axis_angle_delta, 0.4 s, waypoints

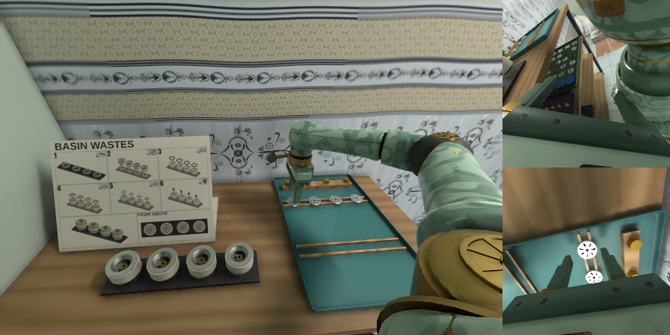R 460 -528 55, 0 1 -100, 79 -61 -1, 52. L 272 37 -18, -35 -82 -45, -53 57 -63, 110. Base. Head -43 33. Camera 170 -61 503, 61 -57 -54, -68 -73 0

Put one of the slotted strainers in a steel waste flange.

right position: 0.2 -0.2 -2.9; rotation: -0.76 -0.62 0.20 0.5
left position: 0.0 0.0 0.0
base: 0.0 0.0 0.0
